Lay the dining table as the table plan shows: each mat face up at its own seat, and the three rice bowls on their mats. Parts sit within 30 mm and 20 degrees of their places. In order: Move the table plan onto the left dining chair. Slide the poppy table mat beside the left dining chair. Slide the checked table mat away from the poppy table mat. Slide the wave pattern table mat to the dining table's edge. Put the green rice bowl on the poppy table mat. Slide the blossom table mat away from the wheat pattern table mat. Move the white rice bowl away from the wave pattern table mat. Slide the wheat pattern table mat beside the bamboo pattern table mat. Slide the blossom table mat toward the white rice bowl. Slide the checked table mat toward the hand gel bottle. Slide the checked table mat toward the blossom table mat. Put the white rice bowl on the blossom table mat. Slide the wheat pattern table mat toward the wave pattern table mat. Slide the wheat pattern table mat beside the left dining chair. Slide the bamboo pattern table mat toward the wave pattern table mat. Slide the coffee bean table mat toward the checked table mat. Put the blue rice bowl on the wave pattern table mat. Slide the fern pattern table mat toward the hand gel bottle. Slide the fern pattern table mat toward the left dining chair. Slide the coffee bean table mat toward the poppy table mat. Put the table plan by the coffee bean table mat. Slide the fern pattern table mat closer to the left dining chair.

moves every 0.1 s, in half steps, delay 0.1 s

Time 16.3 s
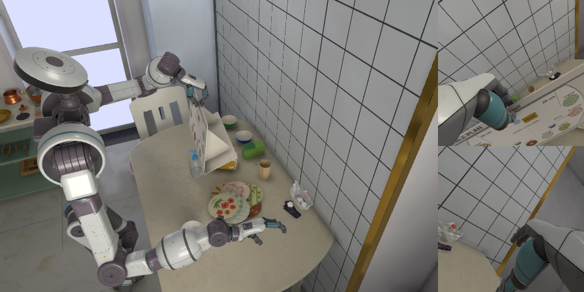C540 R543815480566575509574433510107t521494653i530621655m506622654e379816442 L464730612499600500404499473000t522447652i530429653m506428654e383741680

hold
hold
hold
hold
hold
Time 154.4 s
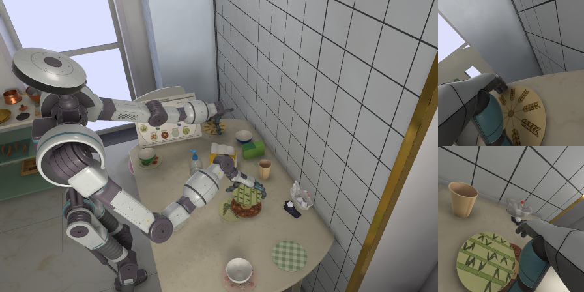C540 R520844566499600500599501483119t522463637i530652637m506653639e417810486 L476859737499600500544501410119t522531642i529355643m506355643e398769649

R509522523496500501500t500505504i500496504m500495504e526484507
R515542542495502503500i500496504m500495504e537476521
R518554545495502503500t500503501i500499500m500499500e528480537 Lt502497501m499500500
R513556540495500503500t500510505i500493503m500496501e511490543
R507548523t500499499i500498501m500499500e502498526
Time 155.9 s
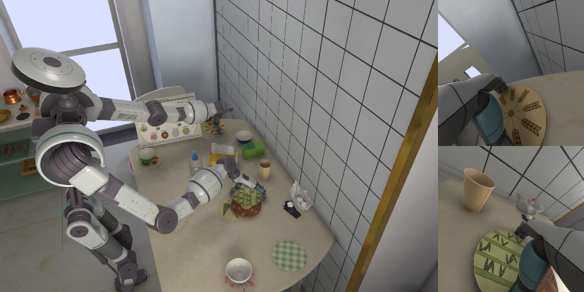C540 R524858575499600495598500482119t521468641i529648641m505647643e422806494 L476859737499600500544501410119t523531642i529355643m506355643e398769649

R487514517493500504500m501498501
R476516530488498501500
R461514547492496500500
R451514556498494498500
R443514556504484499500
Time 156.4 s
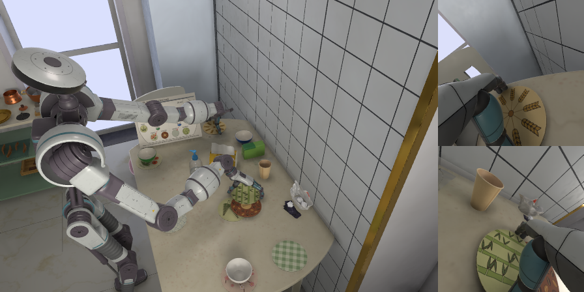C540 R519858581501599490599497483119t521469641i529649640m505649643e420807500 L476859737499600500544501410119t523531642i529355643m506355643e398769649

R436516547506474501500 Lt500498501m499501502
R433518533507466503500
R430520526507462505500i500494503
R430520515507462505500
R428520509505460505500
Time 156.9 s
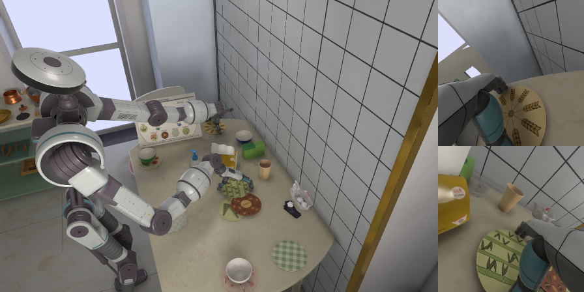C540 R503859591503600495600497508119t521469641i529650640m505650642e413812491 L476859737499600501544501410119t523531642i529355643m506355644e399768649

R431518503505458505500 L496516501498498500500
R434518498503458505500
R437516493501458506500 Lm499501500
R441516490501458506500
R443514484501458504500
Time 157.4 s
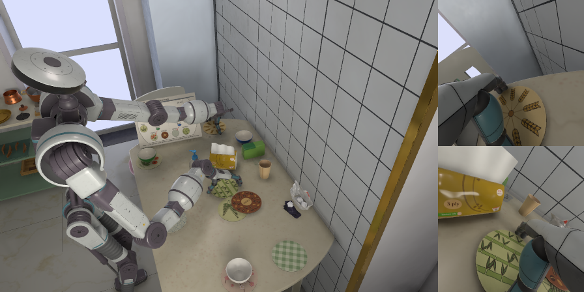C540 R488859591503600499591498542119t522470642i529648641m505651642e410813475 L476859737499600501544501410119t523531642i529355643m506355644e399768649

R444514479499458504500
R445514475499458504500
R449514472499458504500m501494503
R452514469499458504500
R458514466499458504500
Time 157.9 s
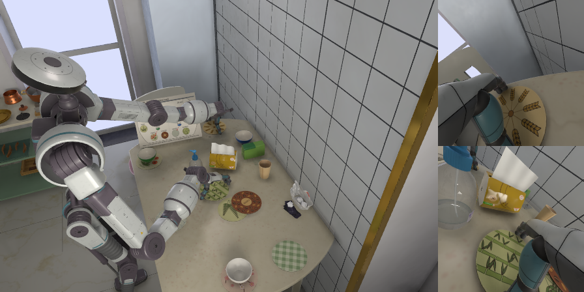C540 R475859585504600499571498571119t522470642i529648641m505650642e412809458 L476859737499600500544501410119t522531642i529355643m506355643e399768650

R459514464499458506500
R465514461499458506500
R468514458499458504500
R473514453497458505500
R474514444497456505500
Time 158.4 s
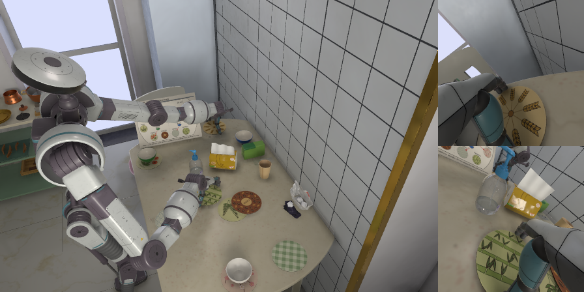C540 R466859576503600501542498591119t523470642i529647641m505649643e418800443 L476859737499600500544501410119t522531642i529355643m505355643e399768650

R477514433497458505500
R483514414497460505500
R491514393497462505500
R505514382497470505500
R513512381497478505500
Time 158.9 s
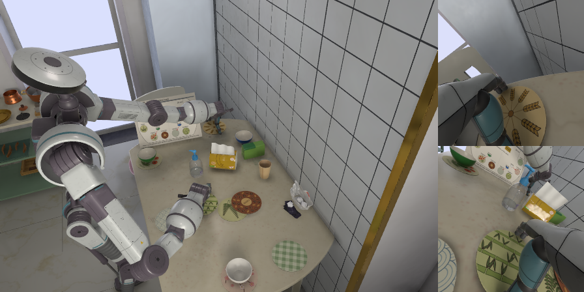C540 R463859556503600501509498600119t523470642i529647641m506649643e422784423 L476859737499600500544501410119t522531642i529355643m505355643e399768649

R515512380
R511514381497498503500
R501514381497504503500
R492512379497506503500
R476514382496506501500
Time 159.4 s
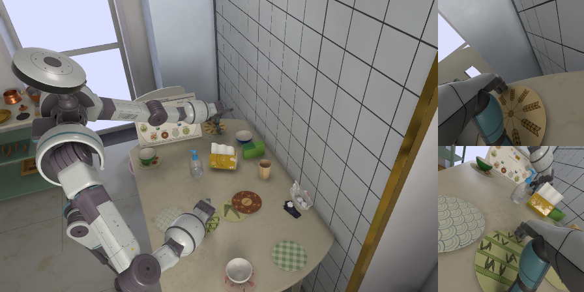C540 R465859527502600502505498600119t522471643i529647642m506649643e417768403 L476859737499600500544501410119t522531642i529355643m505355643e399768649

R459514388496506501500
R444514393497506503500
R436514395497506503500
R433514398497506503500
R434514402497506503500
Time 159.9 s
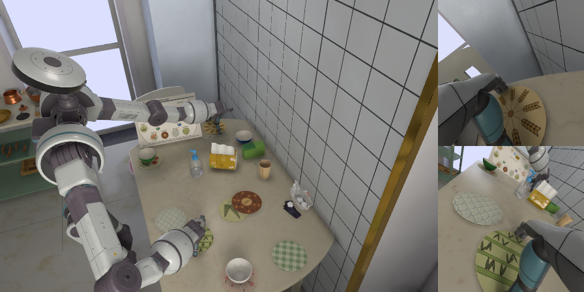C540 R454860500502600502511498599119t521471643i529647642m505649643e407748385 L476859737499600500544501410119t522531642i529355643m505355643e399768649

R439512409497506503500
R445512418497506503500
R453514433
R464512446497502503500
R477512468
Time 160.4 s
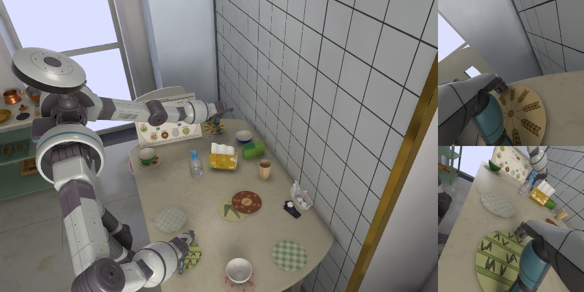C540 R442860481502600502516498599119t520471643i529647642m505649643e402730377 L476859737499600500545501410119t522531642i529355643m505355643e399768649

hold
hold
hold
R498480498497502503500i501497502 L498484498t500499500i500501500m500501500
R501452504497506503500t501497499i501501499m501499499 L499456496500502498500t501500500i501500500m500501500
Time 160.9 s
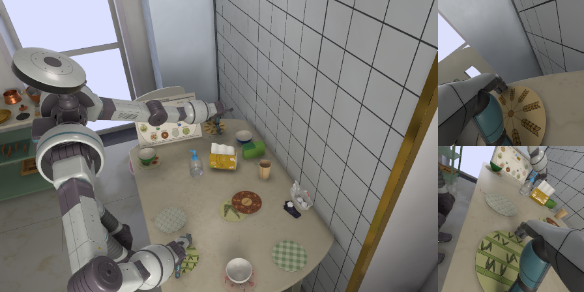C540 R440859478501600501517499599119t521472643i529645643m506647644e402727377 L476858737498600500545501411119t522530642i529356643m505355644e397770650

R517446521498516500500t500493496i501506496m500505495 L510444490498510490500t500502499i500499499m500499499
R526464533498526500500t500492495i500507495m500507495 L517452482497516484500t499506497i500494496m500493496
R528480537498530502500e490532500 L521468473496520482500t499505497i500493495m501491495
R535484537500534502500t500498498e482546500 L526470470496522482500m501494497
R546490549500544500500m500501499e468580503 L535476462494530475500t500502498
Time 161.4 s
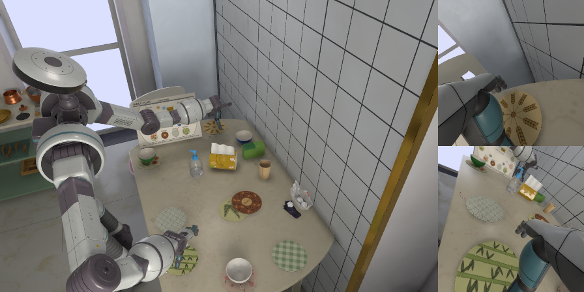C540 R446849485500600499537501593119t521463637i530652638m506652639e401728376 L481846732510599498532495405119t522536639i530349639m506348639e384785649

R560494561500556498500e463618516 L545478453495540466500i500499499
R564498570500564500500e471640535 L551484444496546462500
R570500575498570500500e493642553 L556484439497550458500
R577496581498572498500e518636572 L562478439496552454500
R576500586498572498500e540630590 L561486440496550454500
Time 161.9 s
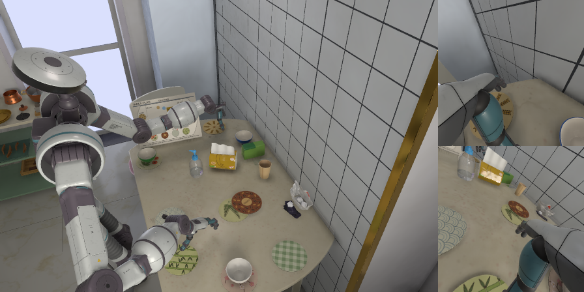C540 R464847503499600499581502558119t521462637i530652638m506653639e398760387 L496838718539591485488489401119t522537637i530348638m506347639e370797645

R574500586498570498500e547624604 L557486444496546456500
R574500584498568498500e547622621 L551486452497540460500
R573500582496568499500e540624639 L542484460498534464500
R571502583496570501500e539622659 L534492466499528469500
R572502587496570501500e540610673 L524498476499520478500
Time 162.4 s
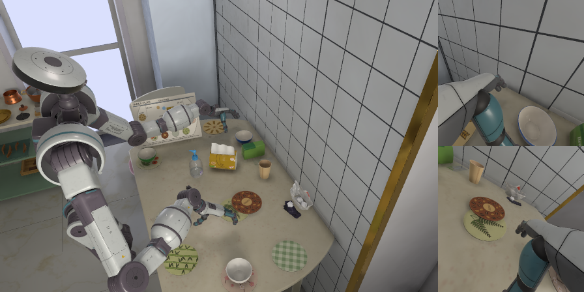C540 R483847523497600500600503499119t521462637i530652638m506653638e408791418 L509833705557576468453498412119t522537637i530348638m506347639e364800646

R573500589494570499500e546588682 L512500491497510486500
R573500589494570499500e550564690
R572500587494570499500e552542689
R569500583494566499500e552520681 L498504498500500500500
R562500577494560501500e557496659 L498504498
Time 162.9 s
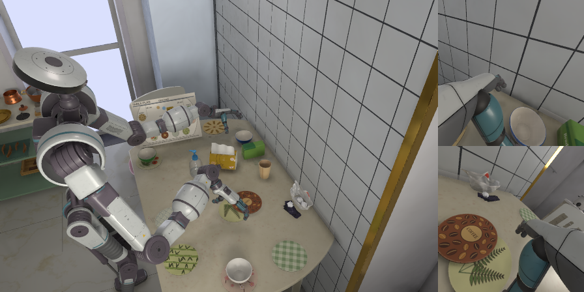C540 R503846544497600499580502440119t521463637i530652638m506653638e420806464 L511833704560572465450500414119t522537637i530348638m506347639e363800646

R553498566494550499500e552482636
R547496555496542499500e539478614
R531500538498530498500
R514500519
R501502506498502500500
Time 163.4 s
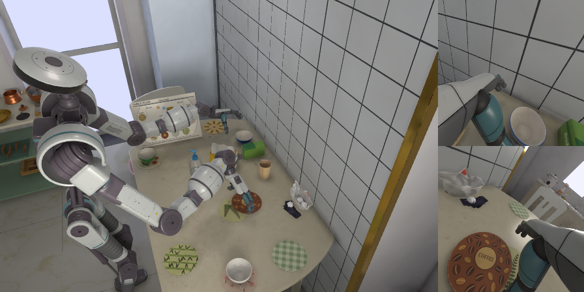C540 R513845556496600498556500417119t521463637i530652638m506653638e428802489 L511833704560572465450500414119t522537637i530348638m506347639e363800646

hold
hold
hold
hold
R498502500 L500504500
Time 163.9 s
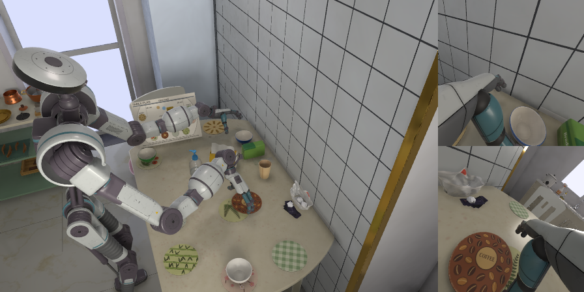C540 R513845556496600497556500417119t521463637i530652638m506653638e428802489 L511833704560572465450500414119t522537637i530348638m506347639e363800646

hold
hold
R500500500
hold
R503504503t500502502i500499502m500498502
R520520516t500506504i500495504m500495504
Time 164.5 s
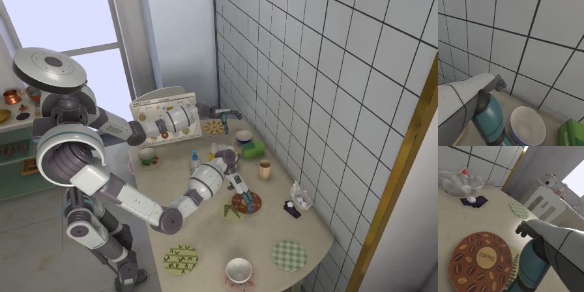C540 R513846556496600497556500417119t521463638i530652638m506653639e428802490 L511833703560572465450500414119t522537637i530348638m506347639e363800646

R535540531500500498500m500495504
R541552536
R538556533500498498500t500499500i500498501m500499500
R523548520t500508504i500492503m500497500
R510540508t500498499i501500500m500500501
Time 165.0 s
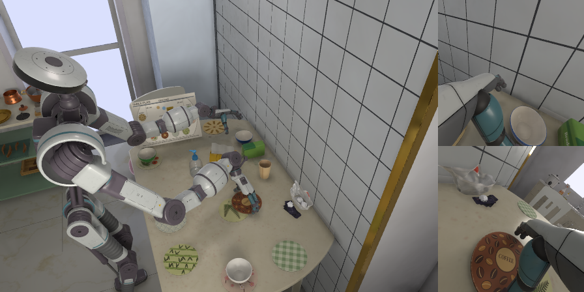C540 R522857564496600497557499418119t521469642i529645642m506647642e431799501 L511834704560572465450500414119t522537637i530348638m506347639e363800646

R500524500t500499500i501500500m500501500
hold
R500514498t500502501i500496502m500499500
hold
Rm500498501
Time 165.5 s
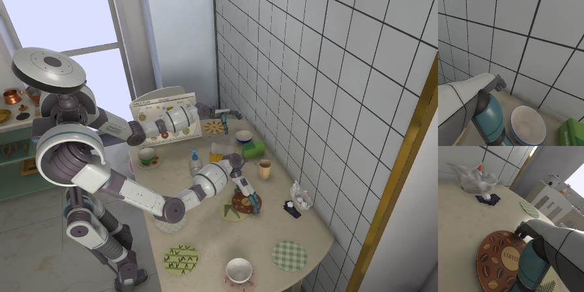C540 R522859564498600496557498418119t521467641i530649641m506649641e430799502 L511834703560572465450500414119t522537637i530348638m506347639e363800646

Rt501502501
R501510496
R503512495
R507512492m500499501
R519512484501500504500
R535512472502500508500
R551512460
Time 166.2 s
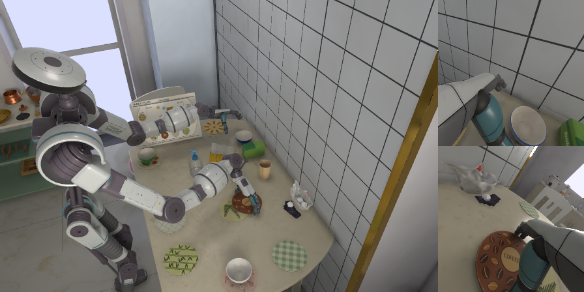C540 R524859562497600496557498418119t521466640i530648641m505648642e432798502 L510834704560572465450500414119t522537637i530348638m506347639e363800646

R555512453505502503500
R556512445506500501500t500504502i499496502m502500501
R553514441508500500500
R548514436508500498500
R544516431
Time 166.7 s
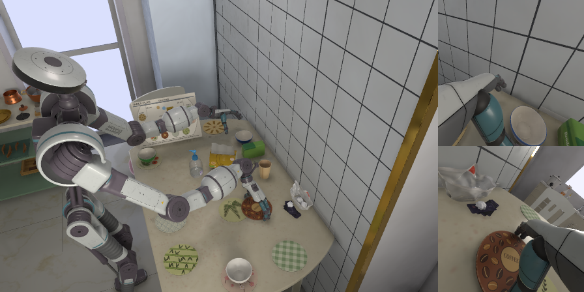C540 R537859551497600496557499418119t521467641i529647642m506646642e437794498 L511833704560572465450500414119t522537637i530348638m506347639e363800646

R541516426506498499500
R539516424506500499500
R532516432
R525514443504500501500t500503502i501497502m499500502
R515514464
